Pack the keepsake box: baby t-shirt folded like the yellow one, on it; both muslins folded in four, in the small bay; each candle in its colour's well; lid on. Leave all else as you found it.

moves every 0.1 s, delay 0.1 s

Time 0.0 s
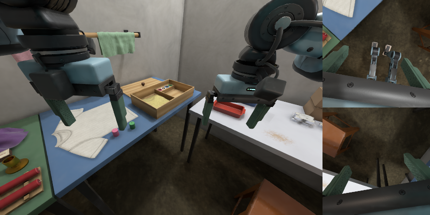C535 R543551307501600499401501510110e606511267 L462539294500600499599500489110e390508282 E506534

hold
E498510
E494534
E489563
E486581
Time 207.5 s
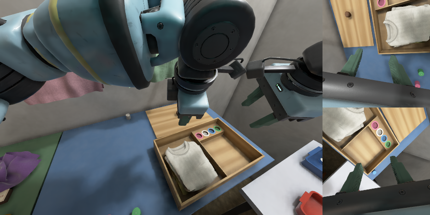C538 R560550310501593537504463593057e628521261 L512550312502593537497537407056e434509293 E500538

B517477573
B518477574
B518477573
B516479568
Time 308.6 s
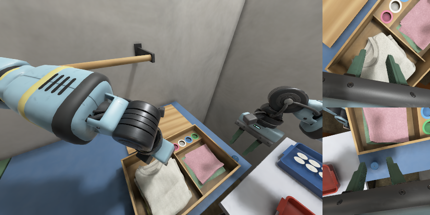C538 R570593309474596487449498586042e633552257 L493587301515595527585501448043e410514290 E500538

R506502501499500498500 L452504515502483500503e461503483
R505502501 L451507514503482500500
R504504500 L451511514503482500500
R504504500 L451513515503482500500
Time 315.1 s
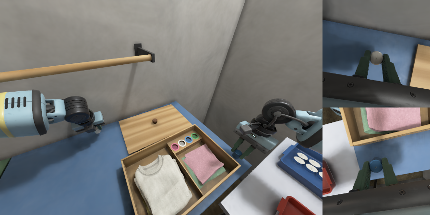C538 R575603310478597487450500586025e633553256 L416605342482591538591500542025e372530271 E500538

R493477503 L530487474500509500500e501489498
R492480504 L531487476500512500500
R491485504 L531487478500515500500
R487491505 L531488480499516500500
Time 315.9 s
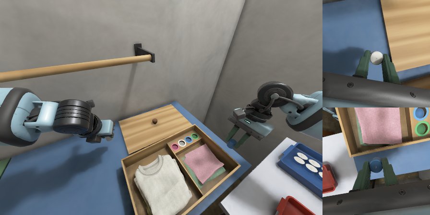C538 R563592315478597487449500586025e626552268 L444594324499591542600501500025e376522272 E500538

R464500514 L536491487500519499500e513492509
R465501514 L535495489500518499500
R468500514 L533496490500518500500
R471501513 L531498491500518500500
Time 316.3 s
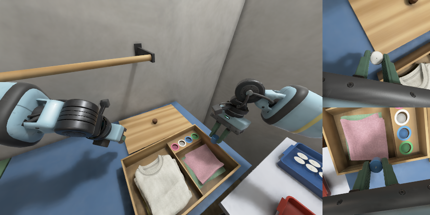C538 R550592320477597487449500586025e618553276 L457590319510591541597500476025e380520275 E500538

R474503513e480498517 L530500492500517500500
R476505513 L528501493500517500500
R477508513 L527500494500517500500
R480510511 L526500495500516499500e515499509
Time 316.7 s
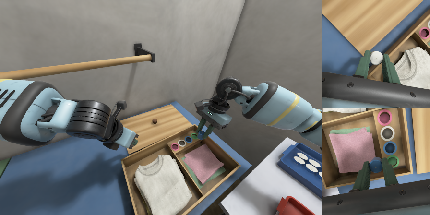C538 R538593326477597487449500586025e609553284 L470590315520591537588501452025e386519280 E500538

R484511509 L525501495500515500500e514498509
R488510507 L523502496500514500500e514500509
R492509505 L522502497500514500500e512500508
R495508503 L520502498500513500500
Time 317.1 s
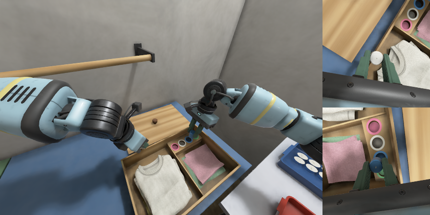C538 R531598330477597487449500586025e601556289 L482591313529591531573500431025e393519285 E500538

R498508501 L519502498500512500500
R499507501 L518502499500512500500
R499507501 L516503499500511499500
R499506501 L514503500500510499500
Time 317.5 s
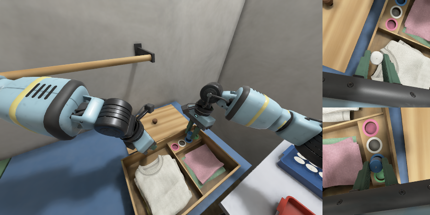C538 R530601331477597487449500586025e601557289 L490592312533591526560500420025e397520288 E500538

R499505500 L512502500500508500500
R499503500 L508501500500505500500
hold
R500500500
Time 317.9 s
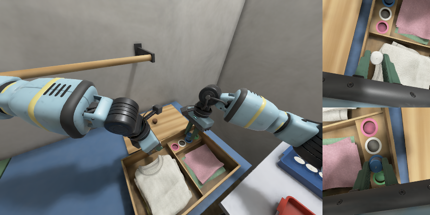C538 R529604331477597487449500586025e600558289 L495593312537590521550500414025e400522290 E500538

hold
hold
hold
R501501500
R502503501
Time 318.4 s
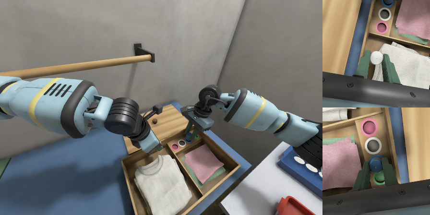C538 R529604331477597487449500586025e600558289 L495593312537590521550500414025e400522290 E500538

R502504501
R501505500
R500505500
R500506500
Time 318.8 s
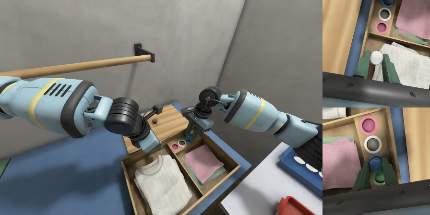C538 R530606331477597487449500586025e601559288 L495593312537590521550500414025e400522290 E500538

R500506500
R500506500
R500504500
R500503500
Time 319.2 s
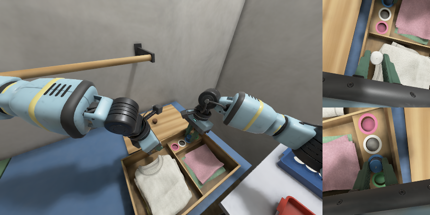C538 R530608331477597487449500586025e601560288 L495593312537590521550500414025e400522290 E500538

hold
hold
R500502500500500500510
R500500499500500500507
R500496499 L501500501
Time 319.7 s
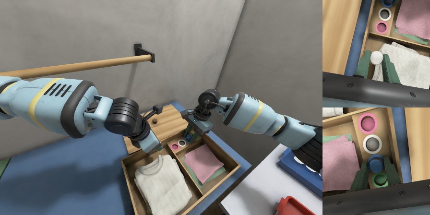C538 R530608331477597487449500586034e601560288 L495593312537590521550500414025e400522290 E500538

R500491500 L502500501
R501489500 L503500501
R502489500 L503500501
R503489501 L505500502
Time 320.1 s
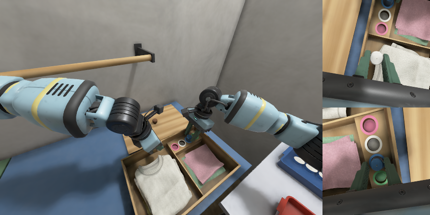C538 R530605331477597487449499586032e601559288 L496593313537590521550500414025e401522290 E500538

R503488501 L506500503
R504487501500503500500 L507500503
R505487501499506501503 L509500504
R508487501499510501500 L512501505
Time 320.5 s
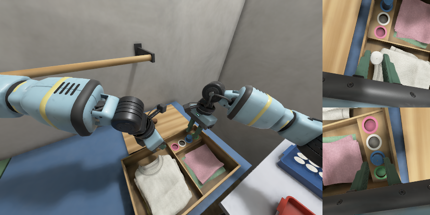C538 R532599331476596488453500588034e603556288 L499593314537590521550500414025e404522292 E500538

R510486500499513501500 L515502507e517500506
R513486499499514502500 L517503508e519499506
R515487499500514502503 L518503509
R515490499500514502500 L518504510
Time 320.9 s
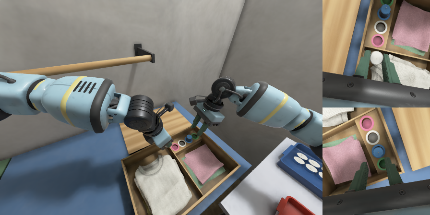C538 R537593331472596492472500596038e609554284 L506594318537591521550500414025e412523294 E500538

R513491499499515502500 L518504510
R512495499499516502500 L516505508
R511497500500518501503 L514505507
R510498500500518501500 L512505507
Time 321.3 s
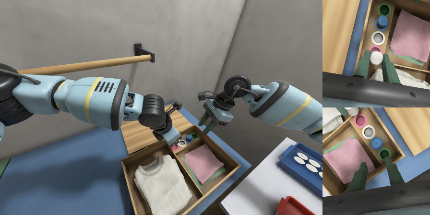C538 R542590331469595498492500600041e613553281 L512596321537591521550500414025e417525296 E500538

R509499499500518501500 L511506506
R509499499500517501500 L511507506
R509499499500516501500 L510508505
R507499500500515501500 L509507505
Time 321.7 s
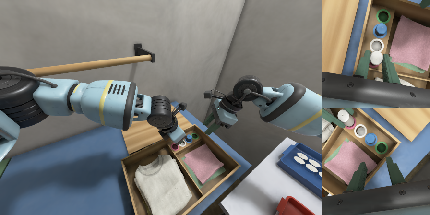C538 R546590331468595506519500598041e618553276 L517598324537590521550500414025e423527298 E500538

R507500500500515501503 L508507505
R506500500500514501500e507496493 L507507504
R505499500500512501500 L506507503
R504499499500511500500 L505506503
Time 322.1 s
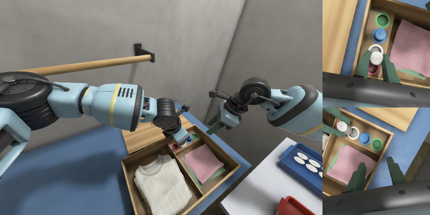C538 R549590331469594513540500592044e622553273 L521602325537590521550500414025e427530299 E500538

R504500500500510500500 L504506503
L502504501500500501500e504498500
hold
R500500499500500500500
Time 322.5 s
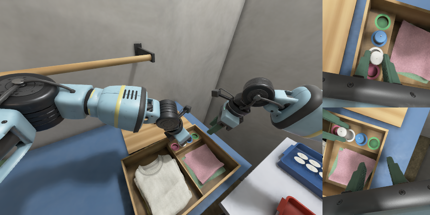C538 R550589331470594517549500587044e623552271 L522603326536591521550500414025e429531299 E500538

hold
hold
hold
L502501501
L503502501
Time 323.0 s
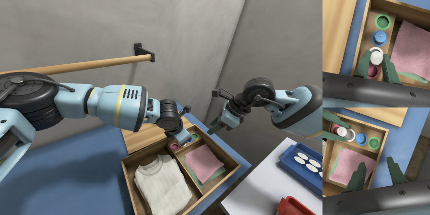C538 R550589330470594517549500587044e623552271 L522603326536591521550500414025e429530299 E500538

L502503501
L501504500
L500505500
L500506500
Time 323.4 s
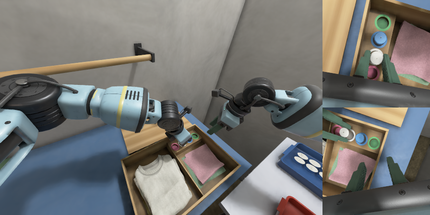C538 R550589330470594517549500587044e623552271 L523605327536591521550500414025e430532299 E500538

L500506500
L500505499
L500504500
L500503500
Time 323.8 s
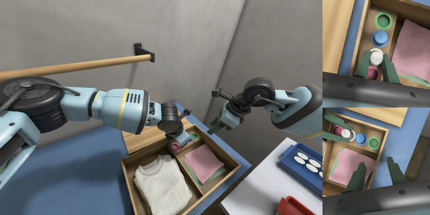C538 R550589330470594517549500587044e623552271 L523607326536591521550500414025e430533299 E500538

hold
hold
L500501500500500500510
L500499500500500500507
L499495499
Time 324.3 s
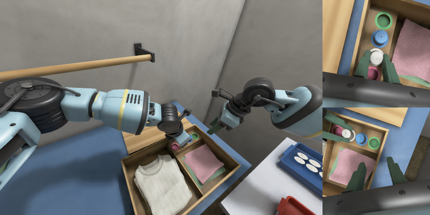C538 R550589330470594517549500587044e623552271 L523607326536591521550500414033e430533299 E500538

R499499499 L499490499
R499498497500499500500 L497488498
R499498495 L496487497
R498499493500499500500 L494486496
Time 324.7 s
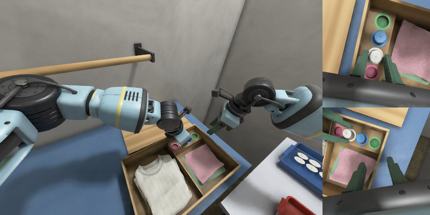C538 R550589330470594517549500587044e623552271 L522604326536591521550500414032e429531299 E500538

R497499490500499500500 L493484495500501500503e492487497
R494499486500498499500 L491482492499504501500
R491498481499496499500 L488481489499507501504
R486499475499495499500 L485482485499509502500
